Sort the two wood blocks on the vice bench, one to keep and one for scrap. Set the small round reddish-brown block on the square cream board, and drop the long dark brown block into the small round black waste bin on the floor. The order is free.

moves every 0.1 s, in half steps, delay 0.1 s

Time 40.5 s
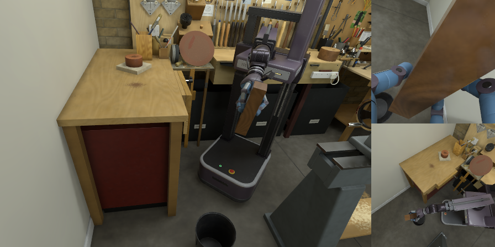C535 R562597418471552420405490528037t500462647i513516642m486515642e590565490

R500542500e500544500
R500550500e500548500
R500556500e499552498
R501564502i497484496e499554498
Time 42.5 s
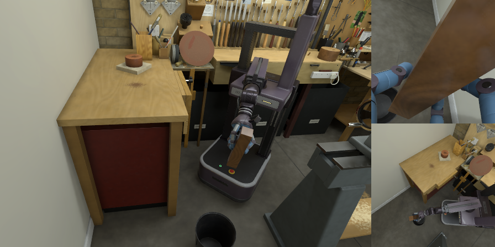C535 R562645418471554421405490528037t500461647i513516642m486515642e589613490

R500560500e500554500
R500560500e500554500
R501560502e500554500
R501560502e500554500
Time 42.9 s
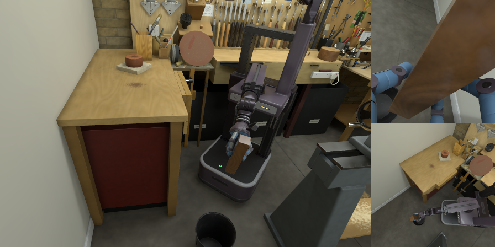C535 R562655418471554421405490528037t500461647i513516642m486515642e589623490

R501560502e500554500
R500562500e499554498
R500560500e499554498
R500562500e499554498
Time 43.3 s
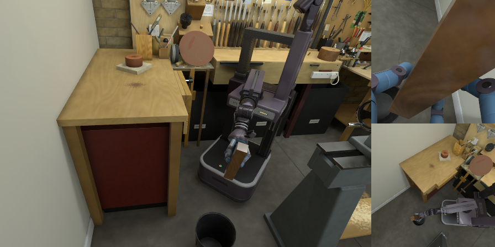C535 R562665418471554421405490528037t500461647i513516642m486515642e589633490

R500560500e500554500
R500560500e500554500
R500560500e500554500
R501560502e500554500
